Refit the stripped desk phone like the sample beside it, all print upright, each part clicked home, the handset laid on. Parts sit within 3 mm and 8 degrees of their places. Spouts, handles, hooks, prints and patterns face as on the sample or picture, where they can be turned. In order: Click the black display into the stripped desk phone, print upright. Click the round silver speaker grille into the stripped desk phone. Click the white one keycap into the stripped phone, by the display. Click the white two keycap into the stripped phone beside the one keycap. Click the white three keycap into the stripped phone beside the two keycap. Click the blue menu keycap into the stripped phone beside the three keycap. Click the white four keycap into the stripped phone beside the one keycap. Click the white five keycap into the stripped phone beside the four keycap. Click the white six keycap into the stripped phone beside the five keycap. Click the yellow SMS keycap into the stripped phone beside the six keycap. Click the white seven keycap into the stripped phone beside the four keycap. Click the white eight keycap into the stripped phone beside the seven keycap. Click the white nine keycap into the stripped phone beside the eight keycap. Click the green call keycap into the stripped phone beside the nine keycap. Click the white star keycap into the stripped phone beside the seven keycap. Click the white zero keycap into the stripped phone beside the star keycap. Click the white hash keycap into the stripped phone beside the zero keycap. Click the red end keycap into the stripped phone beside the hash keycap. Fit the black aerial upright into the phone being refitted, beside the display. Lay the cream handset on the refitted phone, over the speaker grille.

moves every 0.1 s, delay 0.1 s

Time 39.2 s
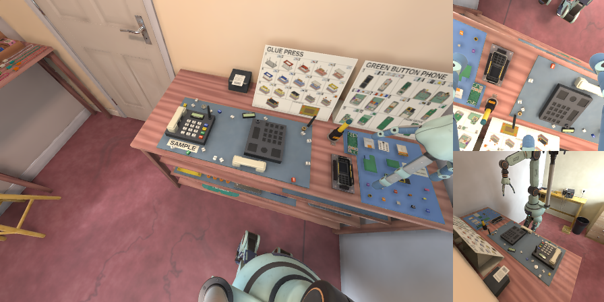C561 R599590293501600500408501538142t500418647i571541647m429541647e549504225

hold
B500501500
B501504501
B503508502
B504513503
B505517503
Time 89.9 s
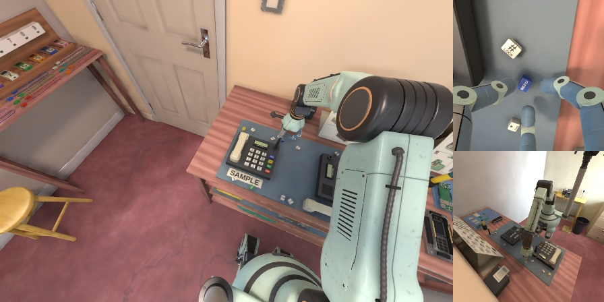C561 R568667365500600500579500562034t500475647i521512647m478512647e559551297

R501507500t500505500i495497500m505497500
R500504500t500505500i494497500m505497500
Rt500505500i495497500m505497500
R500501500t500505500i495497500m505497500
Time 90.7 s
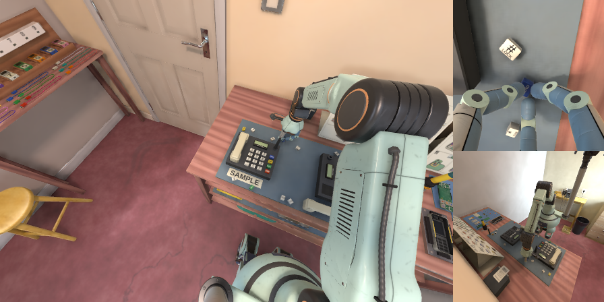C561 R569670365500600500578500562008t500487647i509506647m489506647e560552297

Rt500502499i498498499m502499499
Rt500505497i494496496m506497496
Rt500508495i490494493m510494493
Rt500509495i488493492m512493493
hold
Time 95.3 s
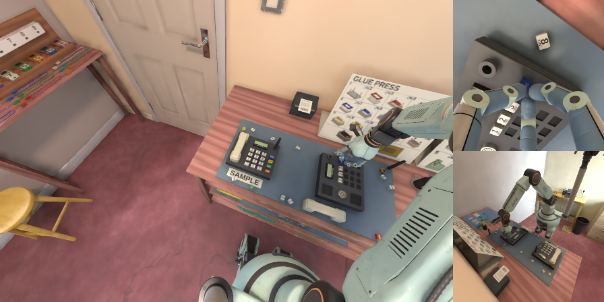C561 R626660330501600500594499465008t500487645i509505645m490506645e586539277

R461495521500492500500
R452498526500489500500
R447499528500486500500
R445500529500482500500
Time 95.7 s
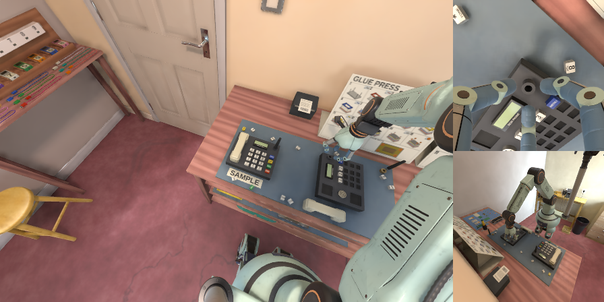C561 R610657339501600501597499476033t500475646i521512647m479513646e578536280

R445501529500480501500
R445500529500479501500
R445500529500479501500
R444500530500479501500
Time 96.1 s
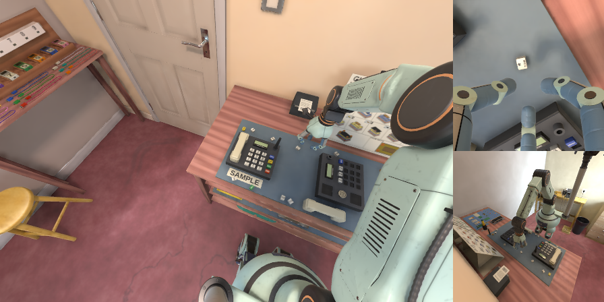C561 R586657351501600500600499505034t500475646i521512647m478513646e567538286

R445501530500479501500
R445504530500479501500
R446508529500480500500
R446513529500484500500
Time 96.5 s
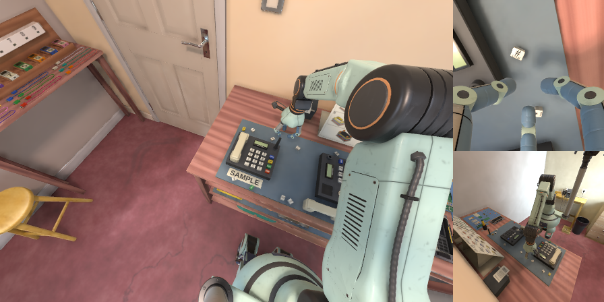C561 R561658364500600500593500536034t500475646i521512647m478513646e556544293

R446517529501487501500
R454518525501489501500
R463516520501492501500
R478511512500496501500
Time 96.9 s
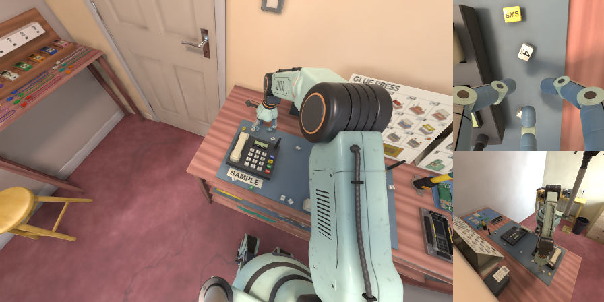C561 R539664376501600500583500555034t500475646i521512647m478513646e544557301

R491507505500498500500
R497503502
R499501501
hold
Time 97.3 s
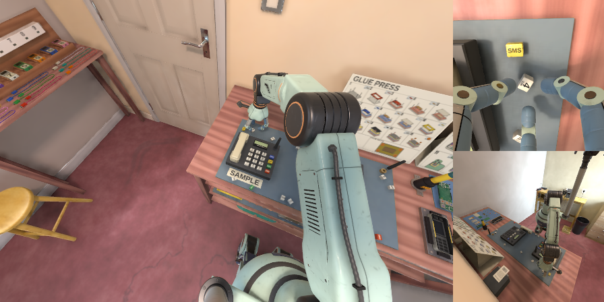C561 R532668379500600499581500559034t500475646i521512647m478513646e541563303

hold
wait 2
R501504500t500505500i495497500m504498500
R501507500500499500500
R501507500500498500500t500505500m504498500
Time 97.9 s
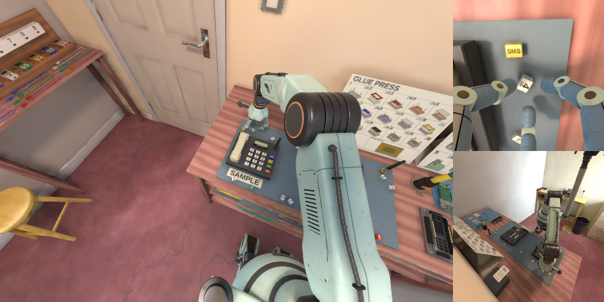C561 R532668380500600500581500559032t500476646i521512647m479513646e541563304

R500504500t500505500i495497500m504497500
R500502500t500505500i495497500m504497500
Rt500505500i495497500m504497500
Rt500505500i495497500m504498500
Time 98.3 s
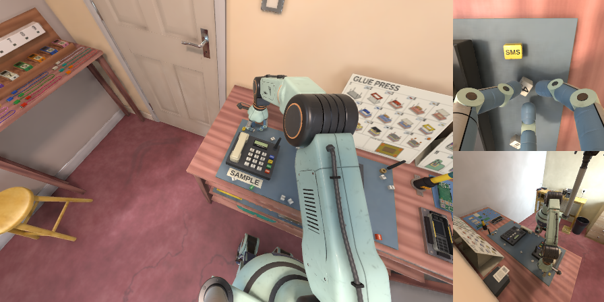C561 R532670380500600500580500561019t500483646i515508647m484509647e541564304

Rt500505500i495497500m504498500
Rt500505500i495497500m504498500
Rt500505500i495497499m504498500
Rt500500499m504497500
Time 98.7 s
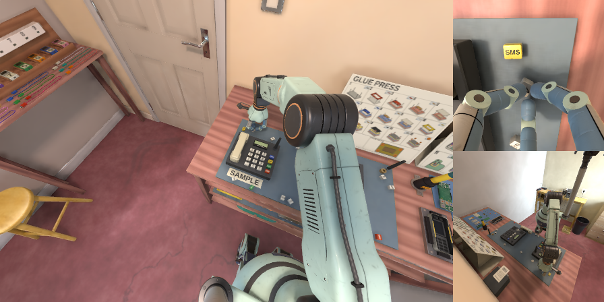C561 R532670380500600500580500561008t500489647i509505647m488507647e541564304

Rt500499500i499499499m505497500
Rt500503499i496497498m502499499
Rt500508498i492495496m506497496
Rt500509496i490494494m508496494
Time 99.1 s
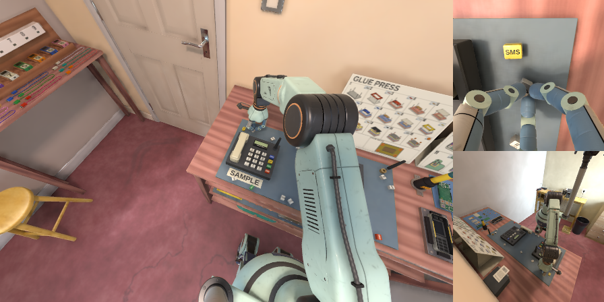C561 R532670380500600500580500561006t500488647i508505647m490505648e541564304

hold
R500500500
R500493500
R501484499
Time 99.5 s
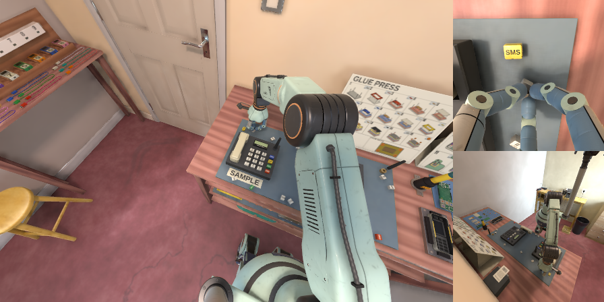C561 R532670380500600500580500561006t500489647i508505648m490506647e541564304

R504470496500498500500
R510459492500494500500
R521457482500488500500
R532463473500481501500
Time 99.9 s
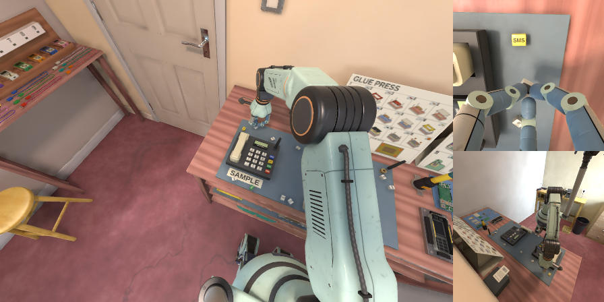C561 R535658378500600500577500564006t500489647i508505648m490506647e542556300

R541476466500474501500
R545489462500469500500t500510495i489493493m510494494
R547497461499467499500i487492492m511493493
R547499461499466499500t500511495
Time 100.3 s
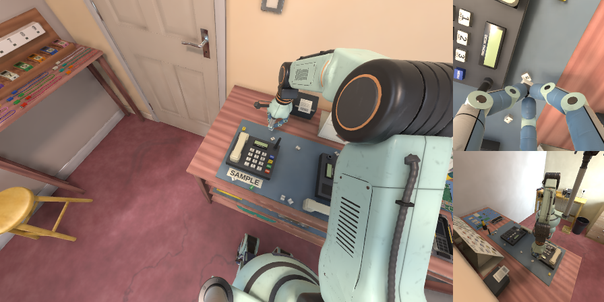C561 R551647364499600501549499587006t500489647i508506648m490506647e551538289

R546500461499466500500
R547500461500466500500
R547500462500466500500
R547500461499465500500
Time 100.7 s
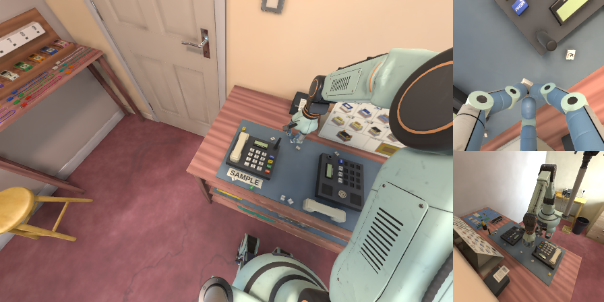C561 R572647347500600501500499600006t500489647i508506648m490506647e560529279

R546501461499466499500
R546501461500466499500
R547500462500465500500
R547500462500466500500
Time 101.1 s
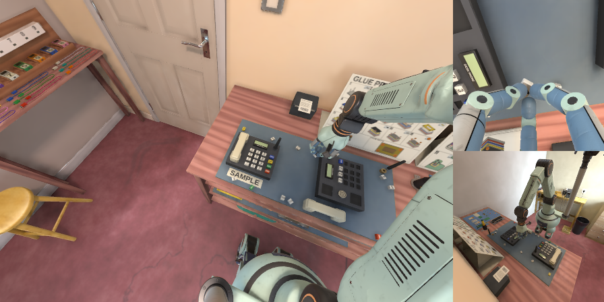C561 R592647330500600501451499587006t500489647i508506648m490506647e568524271

R546505462500467499500
R544510463500469499500
R538519468499475499500
R530526476499481499500
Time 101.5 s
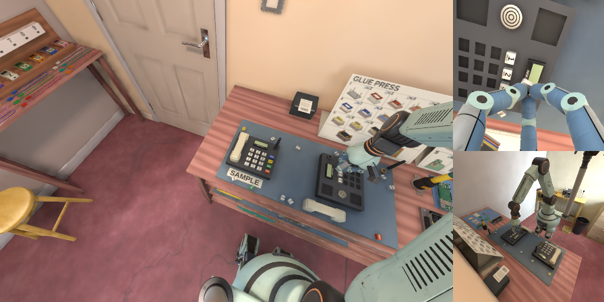C561 R613649313499600501415499553006t500489647i508506648m490506647e577523264

R519524486500488499500
R508516494500495499500
R502508497t500509495i489493493m510494494
Rt500508496i490494494m508495495
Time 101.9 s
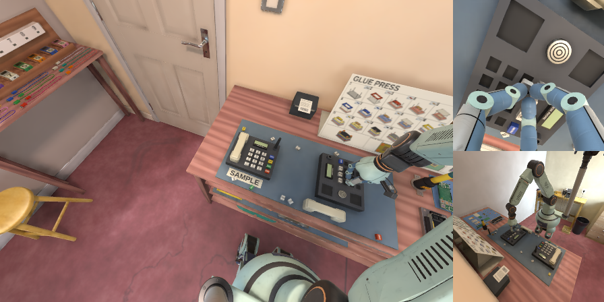C561 R622659306500600500407500536006t500489647i508506648m490506647e584527266

R500500500500500500500
hold
hold
R499503501500498500500
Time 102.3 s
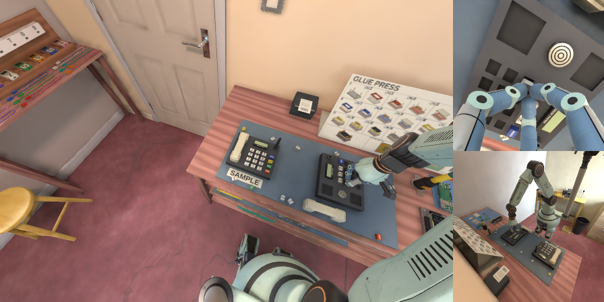C561 R622659306500600500407500536006t500489647i508506648m490506647e584528266

R499507502500497500500
R499508501
R500507500
R500510500
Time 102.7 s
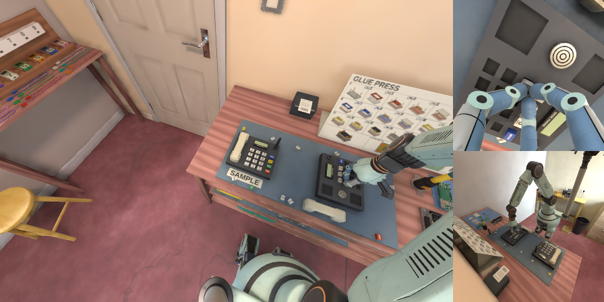C561 R622662306500600500406500533006t500489647i508506648m490506647e585529267

R500513500
R500515500t500508496i489492493m510494494
Rt500509496i488491493m511493494
R500507500t500510495i487490492m512492493
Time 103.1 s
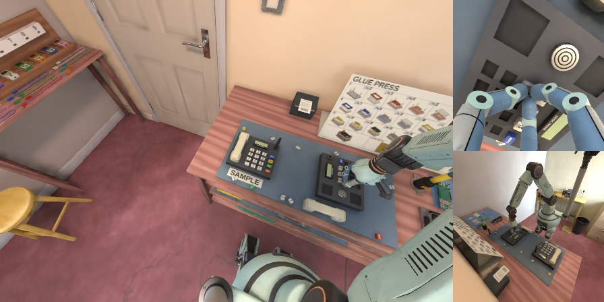C561 R622663307501600501406500533006t500490646i508507647m489507647e586530269

R499500500
R499499500
R500499500t500510495
hold
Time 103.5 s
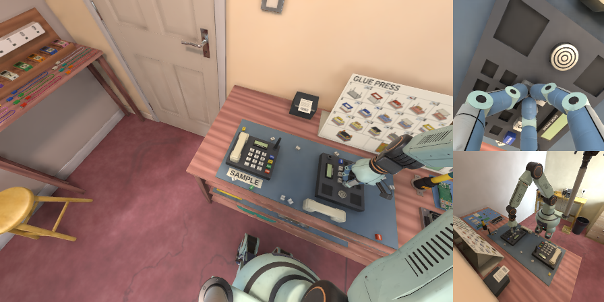C561 R621663306500600500406500533006t500490647i508506647m490507647e585530268

Rt500509496i489492493m510493494
R500498500t500507497i491493495m508495496
R500496500t500502498i496496497m504497497
R499493499t500492499i506502499m495502499
R493490498t500486500i513506499m489506500
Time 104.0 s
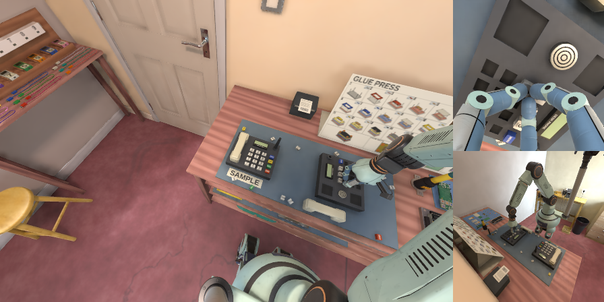C561 R621662306500600500406500533002t500491646i507505646m491505646e585529267

R484492497t500485501i515508501
R468496494500501500500i510506501
R453499491500502500500
R443500488500502500500
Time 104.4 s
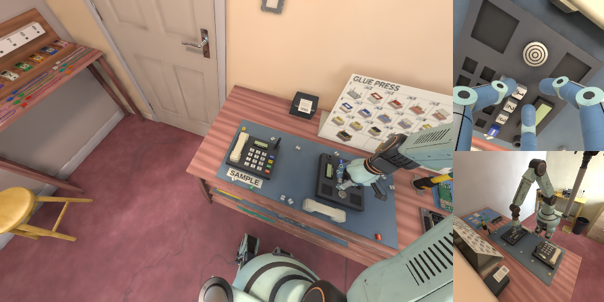C561 R611659304500600500406500535032t500475647i521512647m479512647e580525265

R439500487499503500500
R438501487499503501500
R438503488500503501500
R438507488500503501500
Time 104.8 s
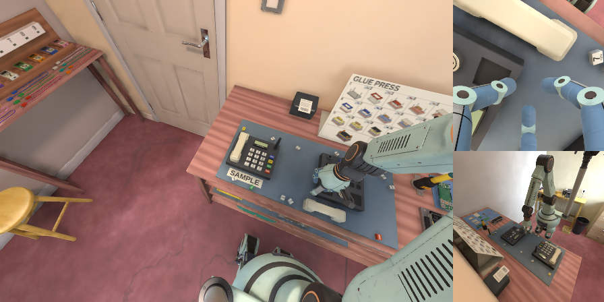C561 R585659299501600500408500538034t500475646i521513647m479512647e568519263

R439512488500503501500
R447515490
R457515492500501500500
R474512495
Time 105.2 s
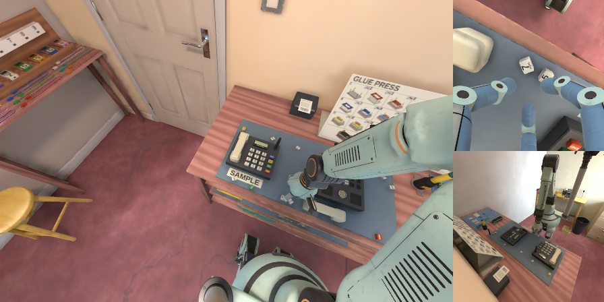C561 R560664294501600500409500541034t500475646i521513647m479512647e558518265

R487508497500501501500
R495504499
hold
R500501500
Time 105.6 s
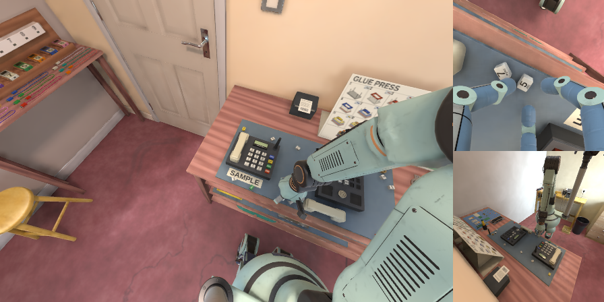C561 R554667293500600500409500542034t500475646i521513647m479512647e555520268

hold
hold
hold
R500504500500501500500t500505500i495497500m505497500
R500508500500502500500
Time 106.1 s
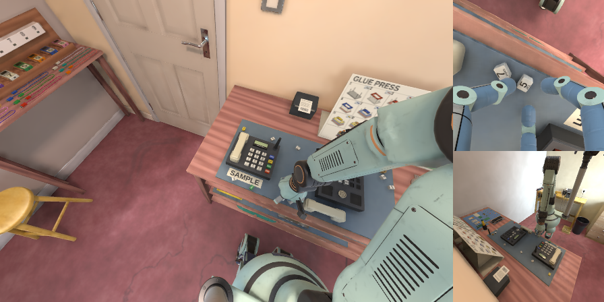C561 R554667293500600500409500542034t500475646i521513647m479512647e555520269

R500507501t500505500m505497500
R500504501t500505500i495497500m505497500
R500502500t500505500i495497500m505497500
Rt500505500i495497500m505497500
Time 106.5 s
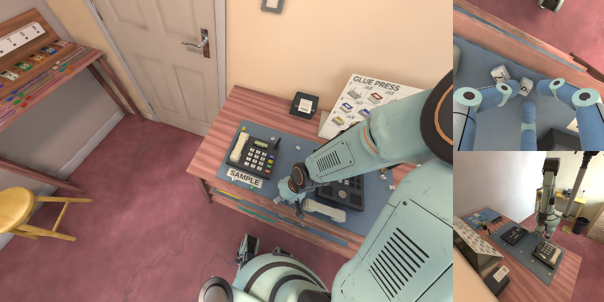C561 R554670293500600500410500544022t500481647i516510647m484509647e555522271

Rt500505500i495497499m505497499
Rt500505500i495497499m505497499
Rt500505500i495497500m505497500
Rt500505500m504498500
